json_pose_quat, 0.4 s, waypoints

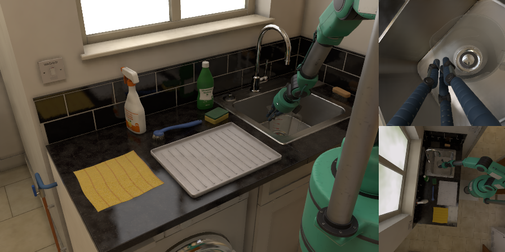R 707 -313 118, 60 -10 -80, -8 -99 7, 10. Camera -350 802 953, 73 -45 -51, -53 -85 -1
{"arm": {"position": [0.707, -0.313, 0.118], "rotation": [0.044, 0.948, -0.028, 0.315], "gripper": 0.010}}

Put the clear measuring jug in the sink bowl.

{"arm": {"position": [0.707, -0.312, 0.113], "rotation": [0.036, 0.950, -0.031, 0.310], "gripper": 0.050}}
